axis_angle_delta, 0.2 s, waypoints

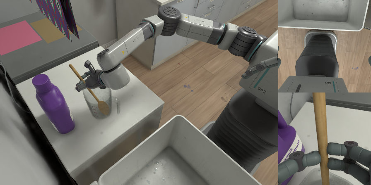R 694 -614 175, 28 -78 -57, -94 -33 0, 5, tips 0 -13 128, 12 10 129, -12 10 130. L 413 -41 436, 0 0 -100, 0 -100 0, 126, tips 0 75 145, 12 -74 147, -12 -74 147. Camera 887 -43 805, -43 -45 -78, -76 65 4

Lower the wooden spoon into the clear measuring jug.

right position: 0.0 0.0 0.0; rotation: 0.82 0.44 -0.38 0.1; gripper: 0.0; thumb: 0.0 1.3 -0.8; index: 0.0 -1.1 -0.6; middle: 0.0 -1.2 -0.7
left position: 0.0 0.0 0.0; rotation: -0.71 -0.70 -0.12 0.1
